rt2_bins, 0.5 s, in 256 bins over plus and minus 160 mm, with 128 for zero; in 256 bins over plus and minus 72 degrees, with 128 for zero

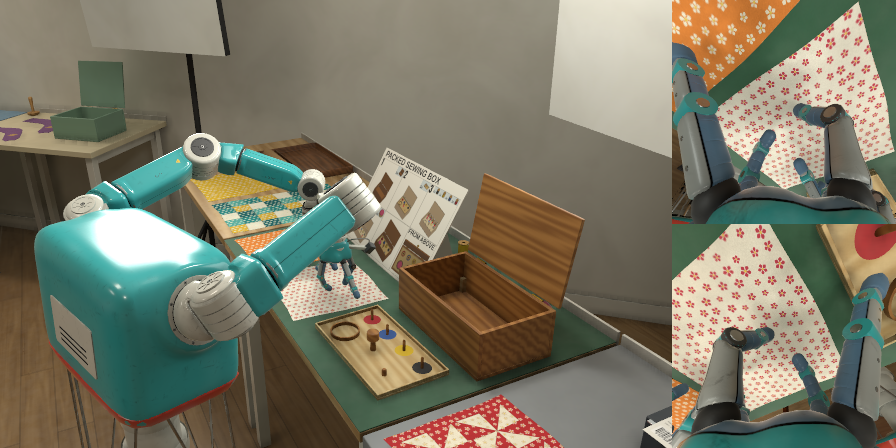R 512 -62 47, 0 -1 -100, -98 19 0, 33, tips 0 -23 123, 91 0 113, 0 23 123, -91 0 113. L 567 78 50, 0 -1 -100, 98 -18 0, 32, tips 0 23 123, 96 0 108, 0 -23 123, -96 0 108. Base. Camera -433 -1095 825, 62 67 -40, 73 -69 -3

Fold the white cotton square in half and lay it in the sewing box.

0 128 128 103 128 128 128 189 128 128 128 128 128 128 128 128 128 128 128 128 128 129 104 128 128 128 189 128 128 128 128 128 128 128 128 128 128 128 128 128 128 128
